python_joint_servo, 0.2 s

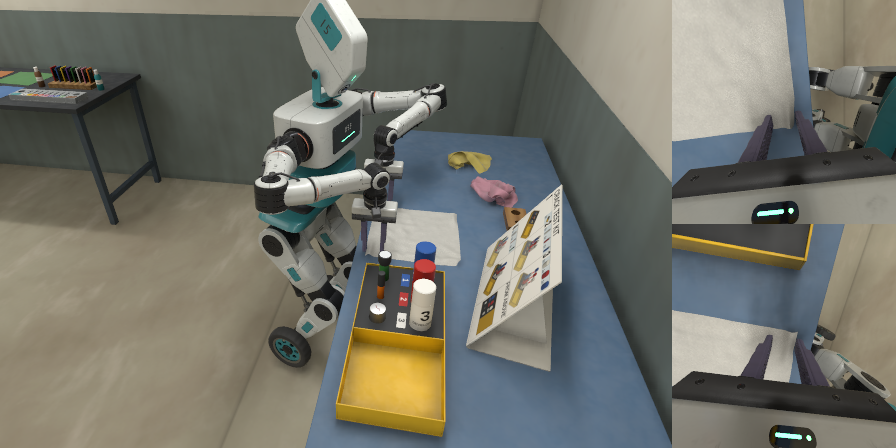R joints 107 64 -106 123 -82 84 -51, 369 -258 21, -2 5 -100, -95 -31 0, 42. L joints 102 11 -97 119 -83 78 34, 293 -21 20, 1 -5 -100, -95 -31 0, 42. Torso joints 278. Base. Camera 813 -1298 888, -40 72 -57, 88 48 -1
right.servo_j([1.864, 1.125, -1.850, 2.149, -1.428, 1.459, -0.883])
right.gripper.move(0.042)
left.servo_j([1.780, 0.197, -1.686, 2.070, -1.453, 1.365, 0.595])
left.gripper.move(0.042)
torso.move(0.278)
base.move(0.000, 0.000, 0.000)

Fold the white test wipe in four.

right.servo_j([1.873, 1.126, -1.842, 2.148, -1.417, 1.470, -0.884])
left.servo_j([1.788, 0.199, -1.676, 2.069, -1.440, 1.373, 0.593])
